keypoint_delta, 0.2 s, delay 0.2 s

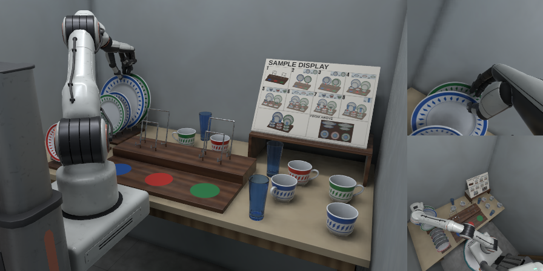R -379 319 1682, 13 95 27, 41 -30 86, 26, tips 22 43 177, 34 90 178, 9 91 178, -14 57 94, -30 56 85. Base. Camera 1367, 0 35 94, 100 -1 0

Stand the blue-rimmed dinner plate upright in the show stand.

R500520500506497512495504490t500508500i500495500m500495500r500500500l500500500 B500500500
